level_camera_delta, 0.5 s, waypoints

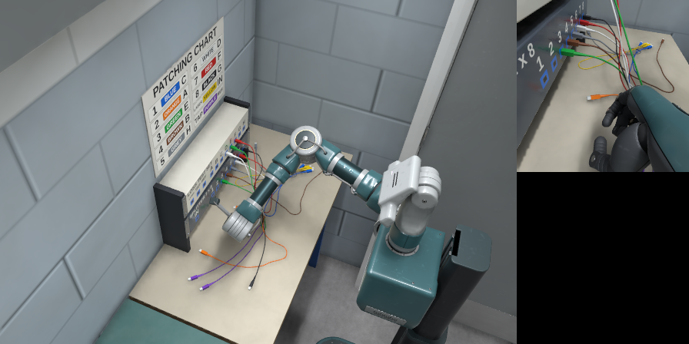R -48 1281 994, -40 88 27, 57 1 82, 6, tips 18 32 107, 18 62 108, 6 43 74, -10 41 66, -21 39 60. Base. Camera 1345, 3 72 69, 100 -4 0

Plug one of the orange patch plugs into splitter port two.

R498503507501506503520t498485501i498516500m500500500r500500500l500500500 B500500500
